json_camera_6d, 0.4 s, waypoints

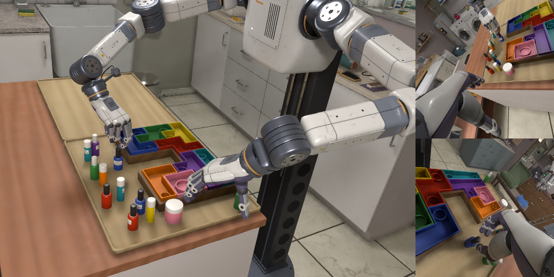R -267 8 1163, -12 86 49, 85 35 -40, 23, tips 15 28 124, 24 66 126, 6 66 125, -10 40 66, -21 39 60. L 25 133 820, -12 86 49, 88 32 -35, 96, tips 15 12 123, 21 -106 124, 4 -106 125, -13 -107 122, -28 -104 102. Base. Camera 715, 12 -86 -49
{"right": {"position": [-0.267, 0.008, 1.163], "rotation": [0.513, -0.371, 0.774, 0.850, 0.347, -0.397], "gripper": 0.023, "thumb": [0.015, 0.028, 0.124], "index": [0.024, 0.066, 0.126], "middle": [0.006, 0.066, 0.125], "ring": [-0.010, 0.040, 0.066], "little": [-0.021, 0.039, 0.060]}, "left": {"position": [0.025, 0.133, 0.820], "rotation": [0.462, -0.391, 0.796, 0.879, 0.324, -0.351], "gripper": 0.096, "thumb": [0.015, 0.012, 0.123], "index": [0.021, -0.106, 0.124], "middle": [0.004, -0.106, 0.125], "ring": [-0.013, -0.107, 0.122], "little": [-0.028, -0.104, 0.102]}, "base": [0.000, 0.000, 0.000]}

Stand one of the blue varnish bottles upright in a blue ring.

{"right": {"position": [-0.268, 0.032, 1.177], "rotation": [0.507, -0.379, 0.774, 0.855, 0.338, -0.393], "gripper": 0.024, "thumb": [0.015, 0.028, 0.124], "index": [0.024, 0.066, 0.125], "middle": [0.006, 0.066, 0.125], "ring": [-0.010, 0.040, 0.066], "little": [-0.022, 0.039, 0.059]}, "left": {"position": [0.025, 0.133, 0.820], "rotation": [0.462, -0.392, 0.796, 0.879, 0.324, -0.351], "gripper": 0.096, "thumb": [0.015, 0.012, 0.123], "index": [0.021, -0.106, 0.124], "middle": [0.004, -0.106, 0.125], "ring": [-0.013, -0.107, 0.122], "little": [-0.028, -0.104, 0.102]}, "base": [0.000, 0.000, 0.000]}
